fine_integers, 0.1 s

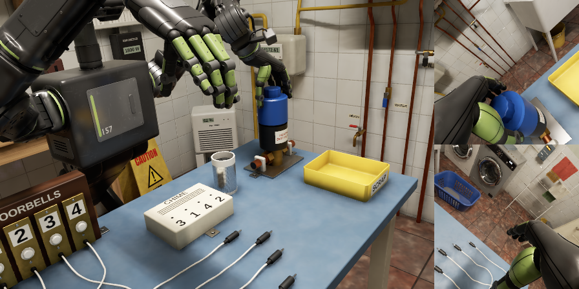R 577 -203 322, 0 0 -100, 100 0 0, 96, tips 15 -12 123, 21 106 124, 4 106 125, -13 107 122, -28 104 102. L 461 216 191, 0 1 -100, -27 -96 -1, 86, tips 17 -5 125, 22 -106 124, 4 -105 125, -13 -101 122, -28 -98 106. Base. Camera 888 -551 430, -59 72 -38, 80 60 -9
57730,-20342,32161,-22191,-22195,23,9600,1495,-1205,12306,2112,10565,12424,395,10633,12532,-1254,10668,12163,-2815,10436,10223,46139,21623,19067,-31065,4282,71,8551,1669,-508,12540,2205,-10600,12371,399,-10519,12489,-1301,-10131,12171,-2821,-9830,10556,0,0,0

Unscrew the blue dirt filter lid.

57737,-20305,32171,-22190,-22201,23,9600,1492,-1200,12307,2113,10562,12425,393,10631,12533,-1256,10666,12164,-2816,10434,10224,45981,21733,19100,-29125,11675,115,8196,1521,-841,12559,2201,-10605,12368,402,-10538,12487,-1299,-10149,12168,-2780,-9831,10532,-11,9,3
